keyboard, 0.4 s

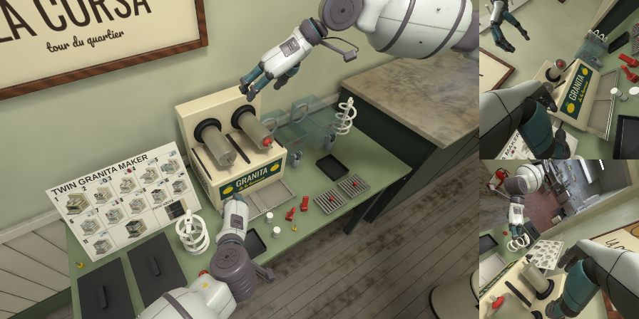R 61 383 597, -31 89 34, -83 -8 -55, 82, tips 21 7 153, 30 109 154, 6 109 154. L -54 665 341, -34 84 42, -21 37 -90, 26, tips 24 -26 134, 25 -90 135, 8 -54 93. Base. Camera 869, -2 75 66, 100 2 0

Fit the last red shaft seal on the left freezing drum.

L> a46 f15 s53 k11 q4 l11
